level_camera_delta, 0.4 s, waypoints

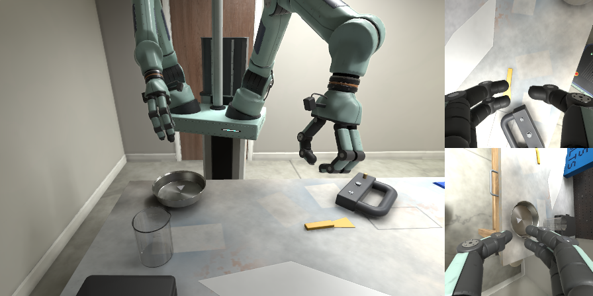R -167 263 676, 28 77 -57, -6 -58 -81, 24, tips 0 -24 177, 15 22 178, -15 22 178. L 229 273 485, -16 98 -15, -37 8 93, 32, tips 0 28 159, 15 -27 160, -15 -27 160. Camera 411, 0 42 91, 100 0 0

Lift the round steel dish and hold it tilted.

R520548472497480531501t500499500i500500500m500500500 L496585452515524480501t500500500i500501500m500501500
